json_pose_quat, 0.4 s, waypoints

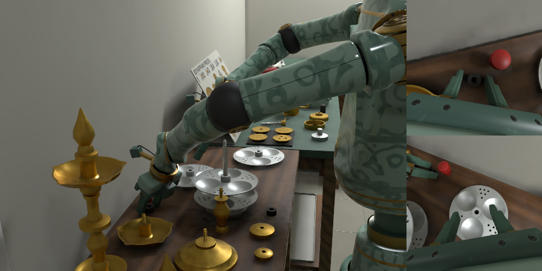R 548 -140 84, 44 36 -82, 63 -77 -1, 60. L 610 79 16, 43 -22 -88, -46 -89 0, 44. Base. Camera 186 1117 593, 24 -91 -33, -97 -24 -4
{"right": {"position": [0.548, -0.140, 0.084], "rotation": [0.103, -0.899, -0.320, -0.280], "gripper": 0.060}, "left": {"position": [0.610, 0.079, 0.016], "rotation": [0.060, 0.942, -0.227, 0.241], "gripper": 0.044}, "base": [0.000, 0.000, 0.000]}

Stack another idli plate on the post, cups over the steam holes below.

{"left": {"position": [0.609, 0.078, 0.016], "rotation": [0.061, 0.941, -0.231, 0.240], "gripper": 0.012}}
